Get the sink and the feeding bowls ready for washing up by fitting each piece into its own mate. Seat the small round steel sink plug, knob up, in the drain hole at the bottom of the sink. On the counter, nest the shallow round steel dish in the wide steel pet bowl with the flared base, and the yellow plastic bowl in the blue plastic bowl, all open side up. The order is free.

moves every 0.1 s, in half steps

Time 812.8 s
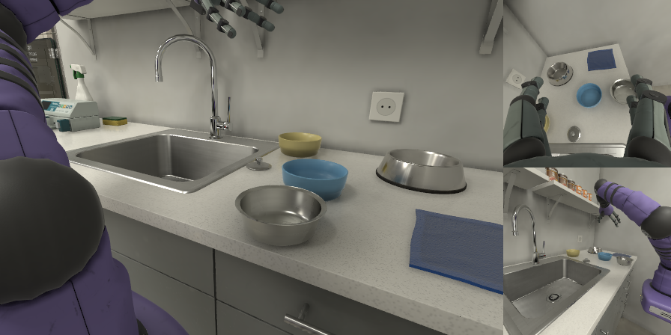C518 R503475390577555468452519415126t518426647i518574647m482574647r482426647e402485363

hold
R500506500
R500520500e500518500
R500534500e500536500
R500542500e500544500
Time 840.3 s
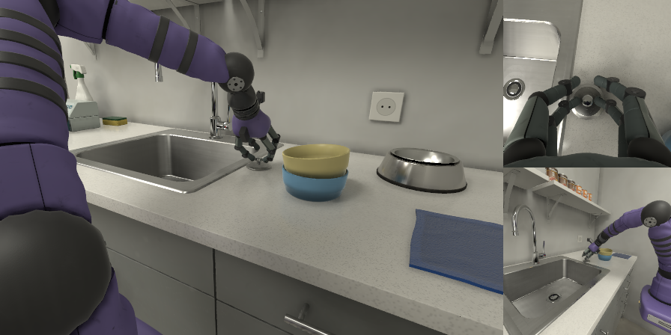C518 R508548428524579557592500461018t518484646i518517647m482518646r482482646e422475356

Rt500505500i500495500m500496500r500504500
Rt500505500i500495500m500501500r500499500
Rt500505500i500495500m500501500r500499500
Rt500505500i500495500
Rt500505500i500495500
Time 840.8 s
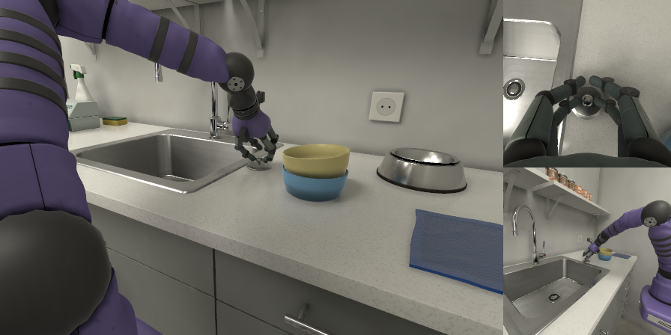C518 R508548428524579557592500461003t518491646i518510647m482518647r482482647e422475356

Rt500505500i500495500
Rt500501500i500499500m500498500r500501500
Rt500504498i500493497m500492498r500508498
Rt500502500i500496499m500498500r500502500
R500496500t500502499i500496498m500497499r500503499
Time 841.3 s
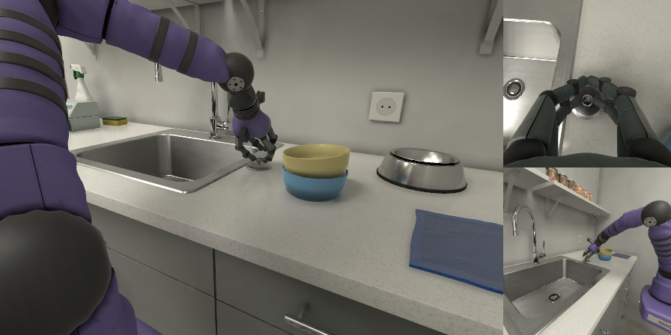C518 R508548428524579557592500461000t518494647i518507647m482517647r482483647e422475356

R498474500t500504498i500494497m500495498r500505498
R493450504500498500500t500504498i500494497r500505498
R469440519500492500500
R446446536500488500500e475502484
R427466546500486500500e469510491
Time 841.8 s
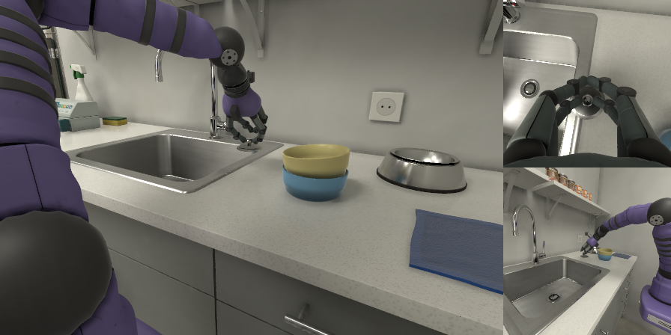C518 R500535434520579558595500467000t518495646i518507646m482517646r482483646e419474352

R420486551500484500500e471512493
R418500552500482500500t500503498i500495498e474512496
R416508552500482500500e477514501
R418520552502482500500e480516506
R422534549502482500500t500502499
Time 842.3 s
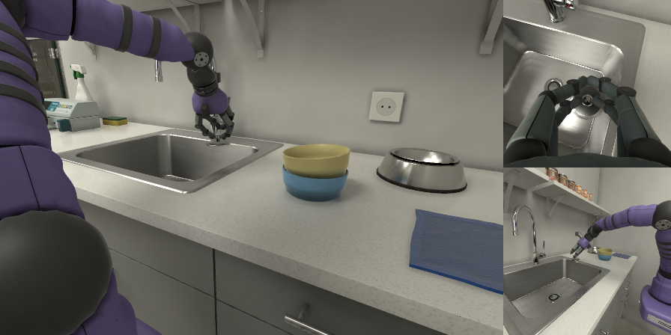C518 R477538448511579561599500483000t518494646i518507646m482517646r482483646e412478352

R429546547500482500500
R433558541500480502500i500496498
R439566539500482502500
R442568537502484500500
R440570537502484500500
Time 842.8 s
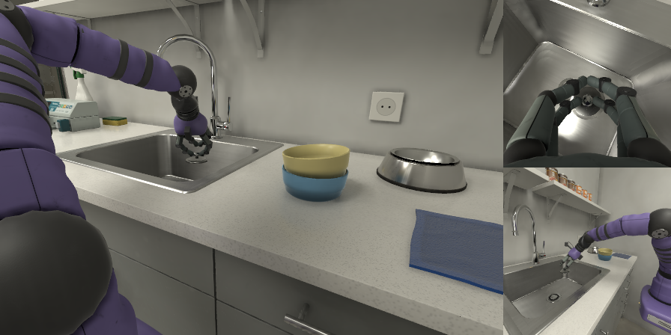C518 R459555460500579562600500500000t518494646i518507646m482517646r482483646e409485357

R442570536500484500500
R444572536500488500500
R444574536500494500500
R449574531
R459576525
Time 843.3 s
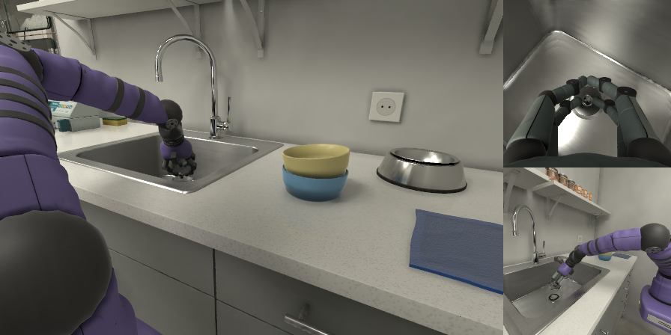C518 R444576470496579561600500507000t518494646i518507646m482517646r482483646e405497364

R476566515
R490548506
R498524500
hold
R500500500
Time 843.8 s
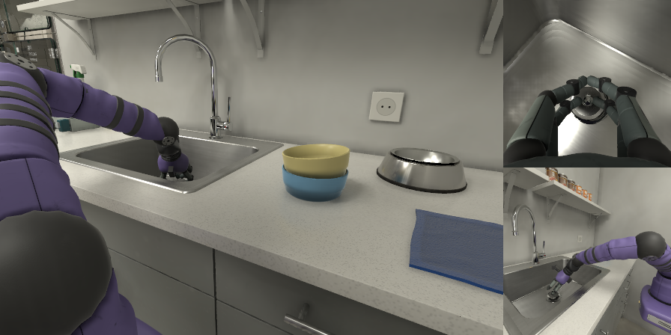C518 R441585471495579561600500507000t518494646i518507646m482517646r482483646e403504367

hold
hold
hold
hold
R504502499
R507504498t500502499
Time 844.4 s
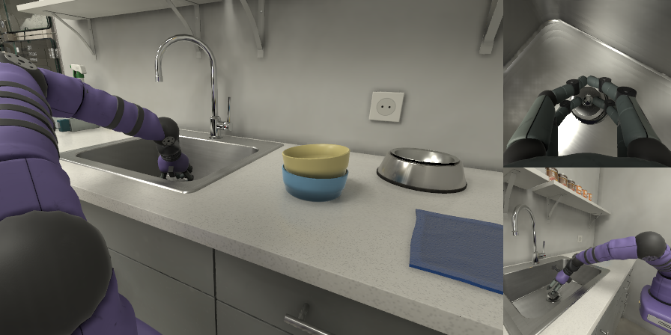C518 R442585471495579561600500507000t518494646i518507646m482517646r482483646e403504368

R507508498
R505508497
R502510499
R500510500
R500510500
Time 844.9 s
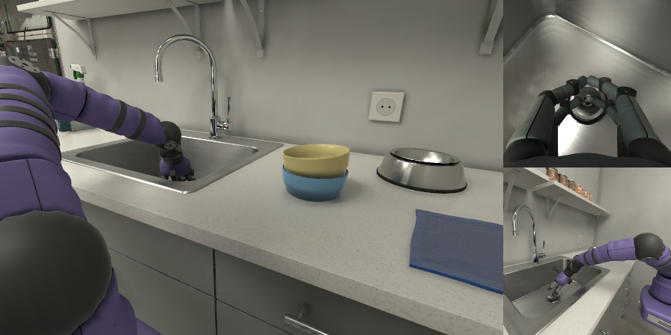C518 R443588471495579561600500507000t518494646i518507646m482517646r482483646e404506368

R500510500
R500510500
R498510500
R498512500i500497499
R500514500
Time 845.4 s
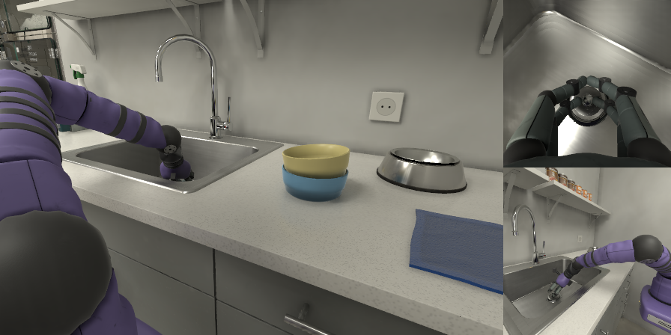C518 R443591471496579561600500507000t518494646i518507646m482516646r482483646e403507369

R500512500
R500512500
R500516500
R500520500
R498524500
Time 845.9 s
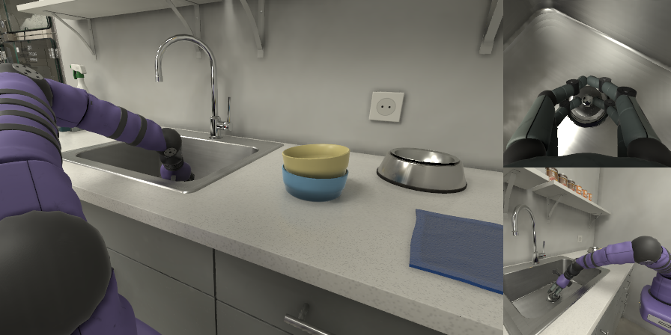C518 R443592471495579562600500507000t518494646i518507646m482516646r482483646e403508370

R498528500
R498532500
R499538498498498500500
R499542498
R500502502498500500500i500496498
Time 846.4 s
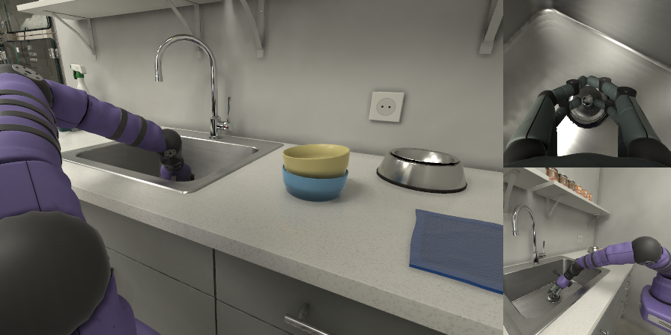C518 R443592471495578562600500508000t518494646i518507646m482516645r482483645e403509370

hold
R500504500
hold
hold
hold
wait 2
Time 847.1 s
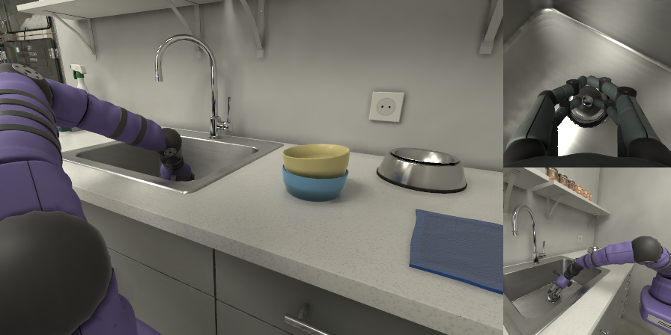C518 R443592471495579562600500507000t518494646i518507646m482516646r482483646e403508369

hold
R498498500
R499490498
R500484500
R500480500
R500480500
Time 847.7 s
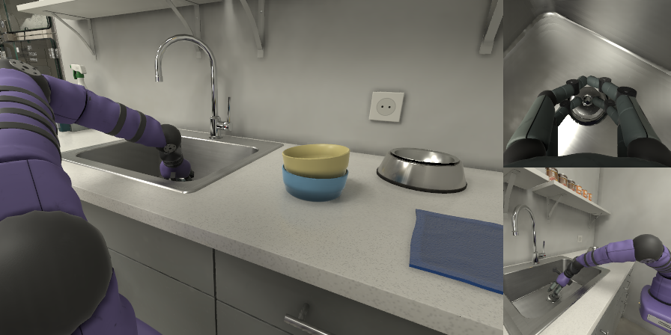C518 R443589471495579562600500507000t518494646i518507646m482517646r482483646e403507369

R500482500i500497499
R500490500
hold
hold
R500472490t500497500i500501500m500504501r500496501
